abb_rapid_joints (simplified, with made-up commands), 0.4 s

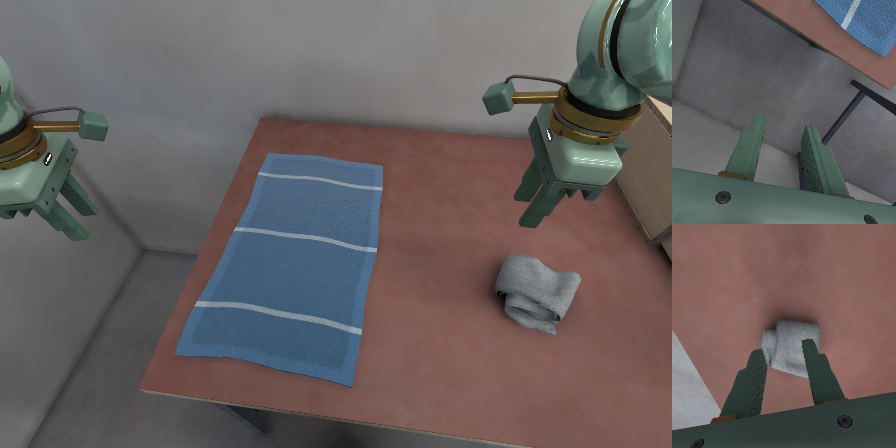R joints 81 52 -62 117 140 -139 35, 437 -245 211, 0 -1 -100, 98 -18 0, 34. L joints 81 69 -69 112 126 -119 2, 443 356 172, 0 1 -100, -99 -17 0, 34. Torso joints 304. Base. Head 0 52. Camera 155 2 532, 62 0 -79, 0 -100 0
T_ROB_R: MoveAbsJ [81.4,52.1,-61.7,116.9,139.6,-138.6,34.8], v10, fine, tool0;
T_ROB_R: g_MoveTo 33.7;
T_ROB_L: MoveAbsJ [80.9,68.7,-69.0,112.0,125.8,-119.3,1.9], v10, fine, tool0;
T_ROB_L: g_MoveTo 33.6;
Set_torso [303.7];
Set_base [0.0,0.0,0.0];
Set_head [0.1,52.0];

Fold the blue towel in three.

T_ROB_R: MoveAbsJ [81.4,50.7,-62.0,115.8,138.8,-138.5,35.0], v20, fine, tool0;
T_ROB_L: MoveAbsJ [80.9,67.2,-69.1,111.0,125.5,-119.5,1.6], v20, fine, tool0;
Set_base [-0.3,1.8,0.2];
